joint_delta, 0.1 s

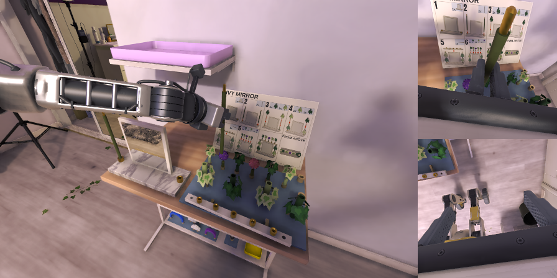R joints 140 56 -109 96 -61 110 -140, 387 -301 413, 0 0 -100, 0 -100 0, 110. L joints 110 55 -113 118 35 -41 -105, 558 152 286, 84 -31 -45, -35 -94 0, 10. Torso joints 346. Base. Head 21 35. Camera 122 32 516, 77 29 -57, 36 -93 0

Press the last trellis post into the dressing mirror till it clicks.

L502606476546486534457496 B500500500 E500500
